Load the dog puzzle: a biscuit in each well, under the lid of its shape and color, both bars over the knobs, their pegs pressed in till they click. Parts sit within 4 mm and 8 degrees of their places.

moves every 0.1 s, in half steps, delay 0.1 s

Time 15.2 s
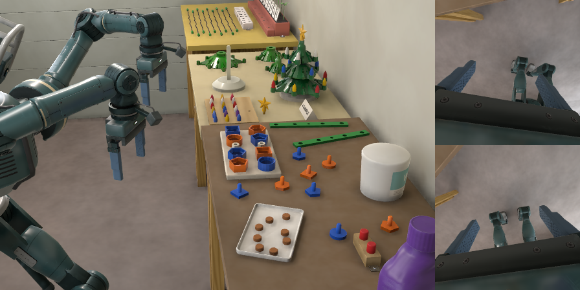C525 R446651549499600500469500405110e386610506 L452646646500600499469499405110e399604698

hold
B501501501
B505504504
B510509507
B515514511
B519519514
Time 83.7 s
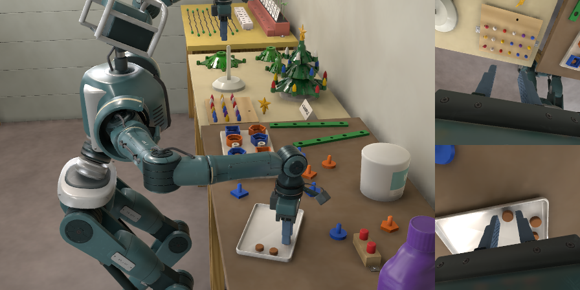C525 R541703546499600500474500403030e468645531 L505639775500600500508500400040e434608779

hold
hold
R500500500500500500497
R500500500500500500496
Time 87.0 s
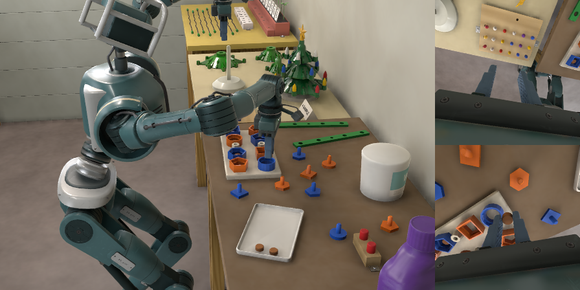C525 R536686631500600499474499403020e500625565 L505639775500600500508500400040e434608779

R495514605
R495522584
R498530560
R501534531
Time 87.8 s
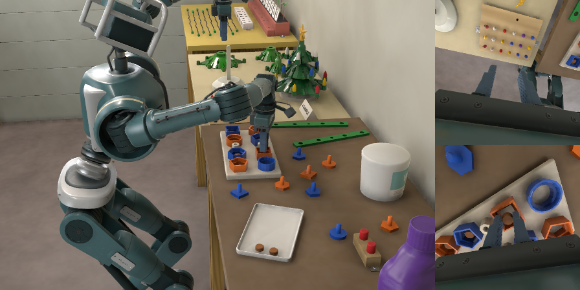C525 R534696656500600500474500403020e509628586 L505639775500600500508500400040e434608779

hold
R500498500500500500510
R500498500500500500506
R500500500
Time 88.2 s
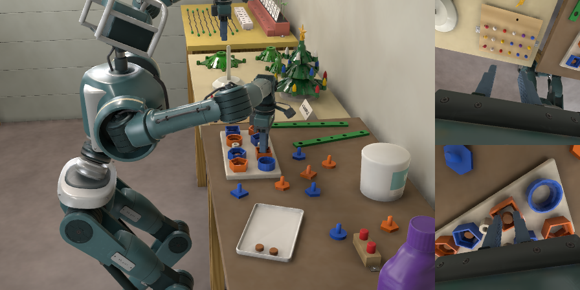C525 R534696656500600500474500403026e509628586 L505639775500600500508500400040e434608779

hold
hold
hold
R500484482500506500500
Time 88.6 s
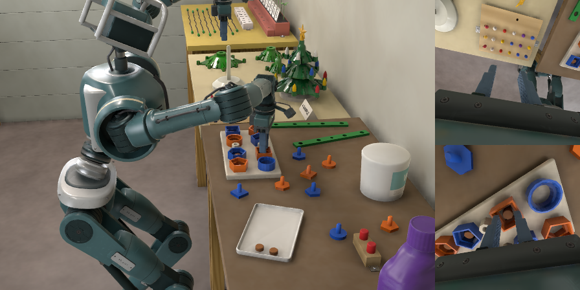C525 R534696656500600500474500403026e509628586 L505639775500600499508500400040e434608779

R499470460500512500500
R498466428500522500500e473480437
R497472404500530500500e464482420
R496480391500536500500e454488409
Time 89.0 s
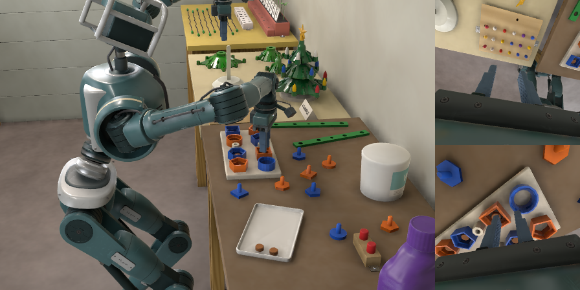C525 R534691645500600500463500407026e506625579 L505639775500600499508499400040e434608779

R495484389500538500500e450498411
R495490389500538500500e448504415
R496492386500538500500
R496496386498538501500
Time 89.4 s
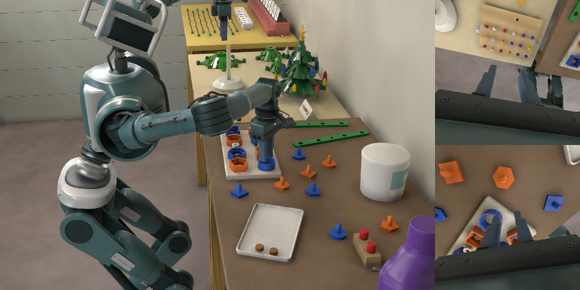C525 R534688622500600500440500420026e496624560 L505639775500600499508499400040e434608779

R496498386498538501500
R495498389498536501500
R497500388500538500500e438522443
R497502388500538500500
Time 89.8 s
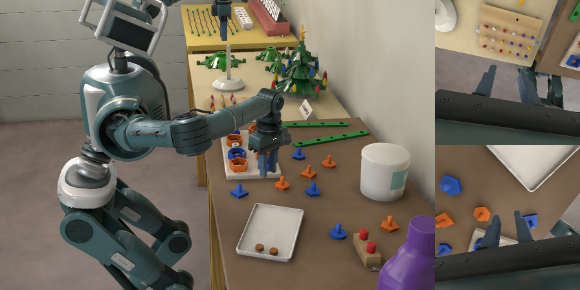C525 R533687599500600500421500439026e484629545 L505639775500600499508499400040e434608779

R497504388500538500500
R495506389498538501500
R497510388498538501500
R497510388498538501500
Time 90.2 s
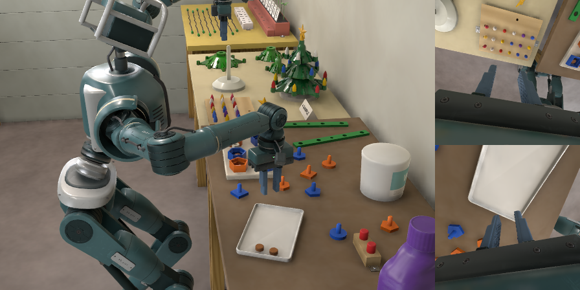C525 R533688576500600500407500463026e471635534 L505639775500600499508499400040e434608779

R497512388500536500500
R496516391500536500500e458522481
R496520391498536501500
R497524397498534501500
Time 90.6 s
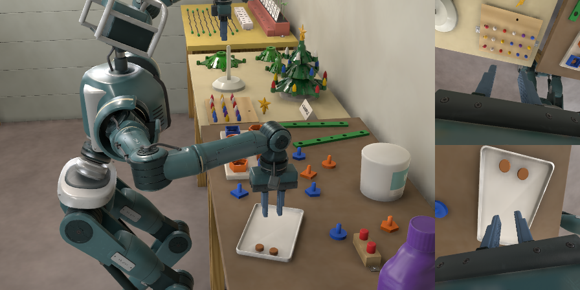C525 R532691553500600501401500489026e462642529 L505639775500600499508499400040e434608779

R496530407498530501500
R497536436499522498500
R499534464499512498500
R500522487
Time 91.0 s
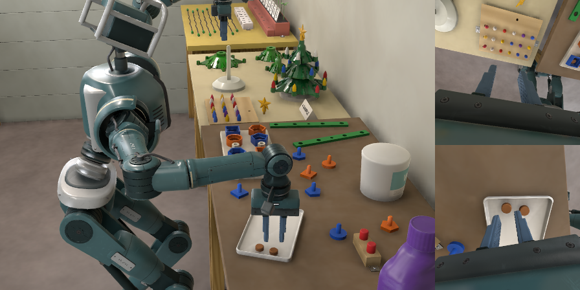C525 R532697536500600500400500508026e457646527 L505639775500600499508499400040e434608779

hold
hold
hold
hold
R501512502
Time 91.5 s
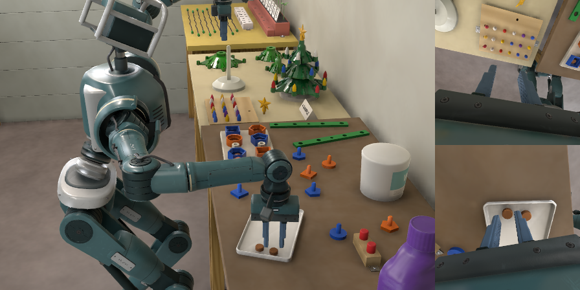C525 R532699535500600500400500509026e457647527 L505639775500600499508500400040e434608779

R501522502499500503500
R501526502
R501520502
R500514500
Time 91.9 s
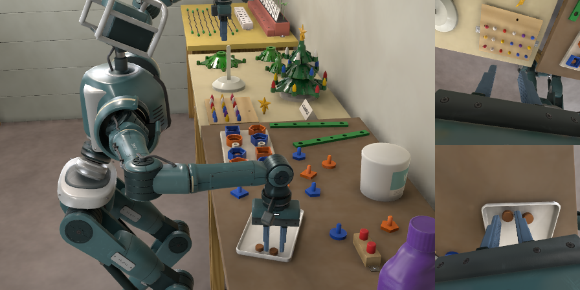C525 R532703535499600500400499509026e458647527 L505639775500600500508500400040e434608779

hold
hold
R500500500500500500497
hold
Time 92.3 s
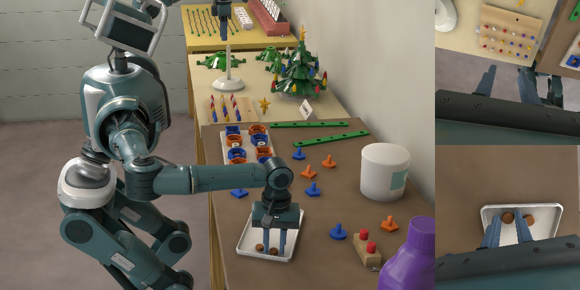C525 R532704535499600500400499509025e458647527 L505639775500600500508500400040e434608779

R500500500500500500497
hold
hold
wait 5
R499480512500498500500
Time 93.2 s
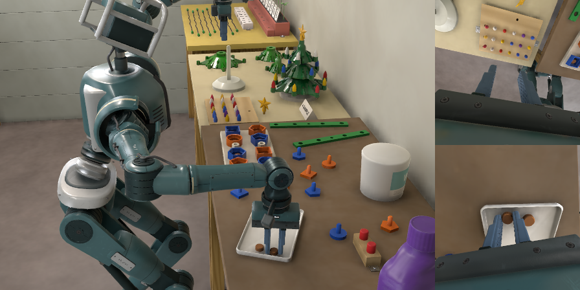C525 R532704535499600500400499509020e458647527 L505639775500600500508500400040e434608779

R502460529500492500500
R503452562500482500500
R505456590500474500500
R506464608500468500500
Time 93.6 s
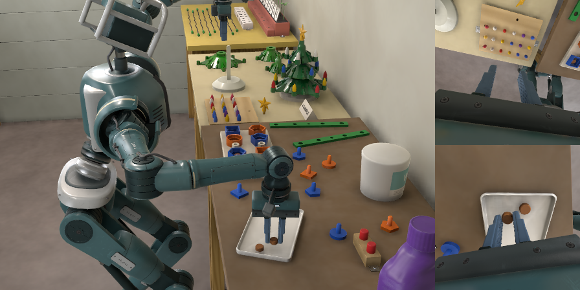C525 R532698541499600500400499503020e459646527 L505639775500600500508500400040e434608779

R506470613502466499500
R504476614502466499500
R506478613500468500500
R506480613500466500500
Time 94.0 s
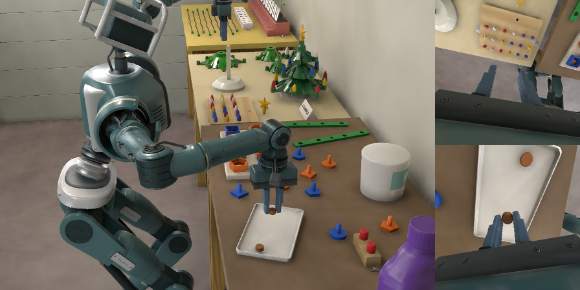C525 R533691564500600499402500479020e466641531 L505639775500600500508500400040e434608779

R505482615501466502500e556460538
R505486615503466501500
R507488614502468499500
R507492614502466499500
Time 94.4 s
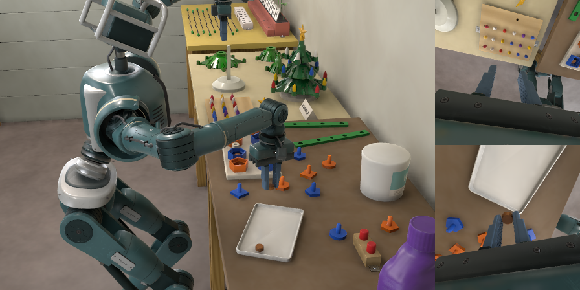C525 R534688588499600499410499456020e478633538 L505639775500600500508500400040e434608779

R505494615500466500500e562470562
R505496615500466500500e562472569
R507500614502468499500e558476575
R507508614502468499500
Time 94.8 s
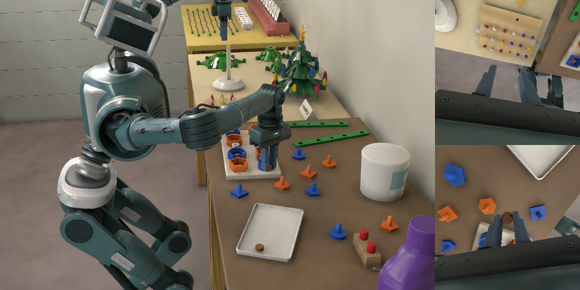C525 R534686612500600499423499436020e491627551 L505639775500600500508500400040e434608779

R506514610500468500500
R505522590500474500500
R503528564502482499500
R502534533
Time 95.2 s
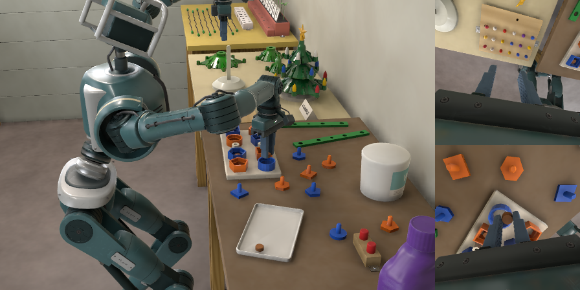C525 R535689634500600499439499421020e501626568 L505639775500600500508500400040e434608779

R502536512502496499500
R501524502
R499510498
R499500498500500500500
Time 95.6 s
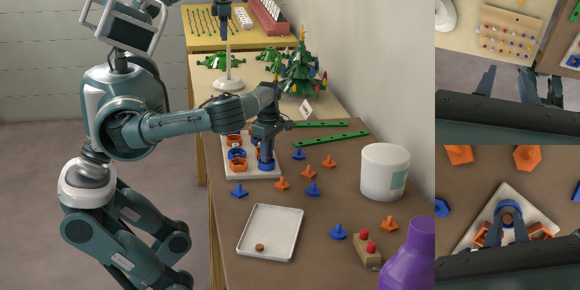C525 R536696639500600499443499418020e504629571 L505639775500600500508500400040e434608779

hold
R502500499500500500506
hold
R500500500
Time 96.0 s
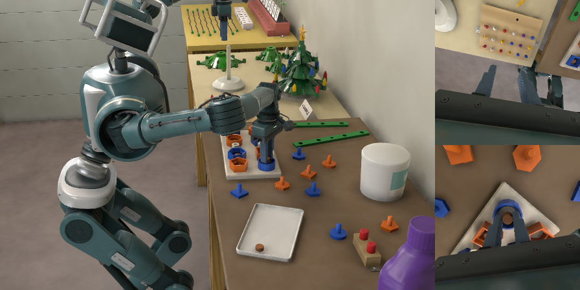C525 R535696638500600499443499418024e504629571 L505639775500600500508500400040e434608779

hold
hold
hold
R499484480500504500504
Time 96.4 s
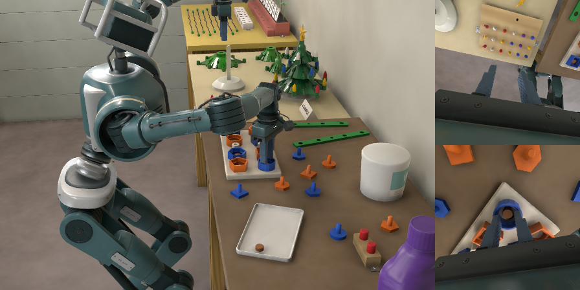C525 R535696638500600500443500418026e504629571 L505639775500600499508499400040e434608779

R496468459500512500500
R491462428500522500500e460482442
R485470404500530500500e446488424
R484478389500534500500e437500416
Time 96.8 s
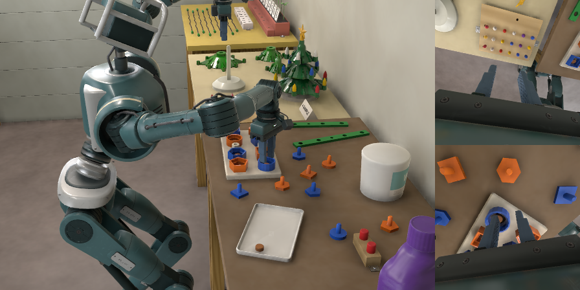C525 R534690628500600500434500425030e500627564 L505639775500600499508499400040e434608779

R484486386500534500500e433512418
R484492386500534500500e432520423
R484494386498534501500e431524430
R484498386499534503500e430528437
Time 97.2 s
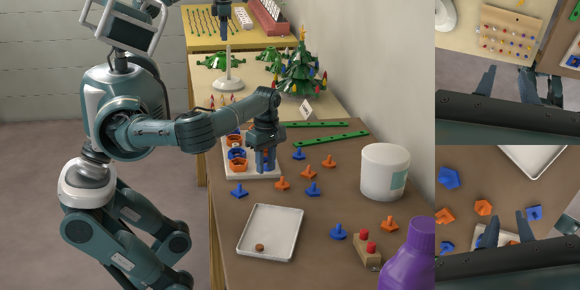C525 R531687604500600500418500443030e486629547 L505639775500600499508499400040e434608779

R484500386498536501500
R484504386500536500500
R484506386500534500500
R486510385498534501500
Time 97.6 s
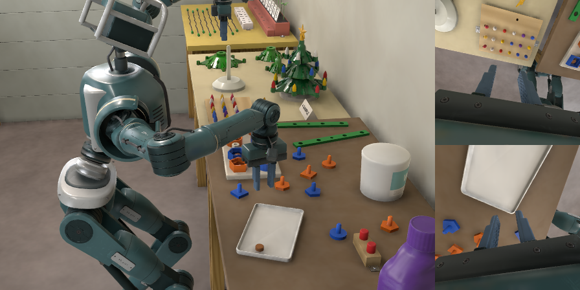C525 R528687580500600501406500466030e471636534 L505639775500600499508499400040e434608779

R486512385498536501500
R484516386498536501500
R484520389500534500500
R486528397498532501500
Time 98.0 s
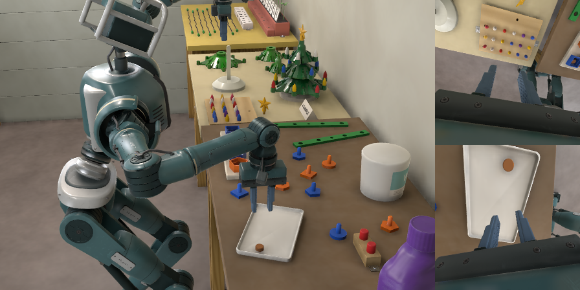C525 R526690557500600500400500491030e458645527 L505639775500600499508499400040e434608779

R490534408498528501500
R493536436498518501500
R495536464500510500500
R498524488
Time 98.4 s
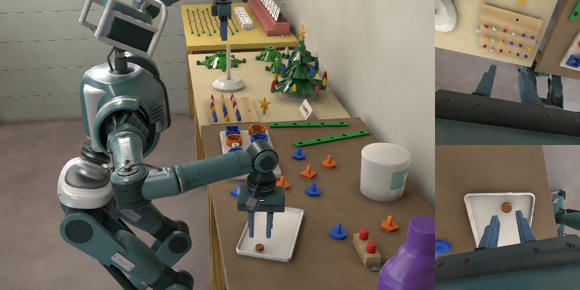C525 R524697540499600500400499508030e451651525 L505639775500600499508499400040e434608779

hold
hold
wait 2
R502510499499500498500
R502522499
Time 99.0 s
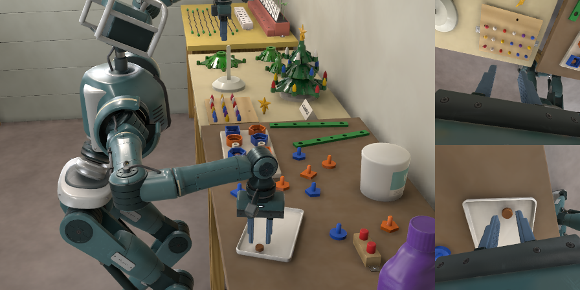C525 R523699539499600500400499509030e450652525 L505639775500600500508500400040e434608779

R499526498
R500522500
hold
hold
